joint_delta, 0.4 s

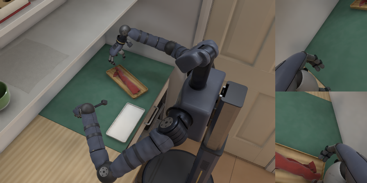R joints 64 38 -45 73 72 -89 -29, 622 -276 953, -15 -19 -97, 60 76 -24, 53, tips 15 13 124, 23 81 125, 6 81 125, -10 40 66, -21 39 59. L joints 51 48 -49 105 58 -69 15, 570 197 919, 0 0 -100, -87 50 0, 48, tips 15 -15 125, 23 -78 126, 6 -78 125, -10 -40 66, -22 -39 60. Torso joints 677. Base. Camera -54 845 2105, 29 -60 -74, -89 -45 2

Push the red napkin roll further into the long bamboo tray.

R483506506504497520506504t500497500i500503500m500503500r500500500l500500500 L500499500500500499500499t500500500i500500500r500500499l500500500 B500500500
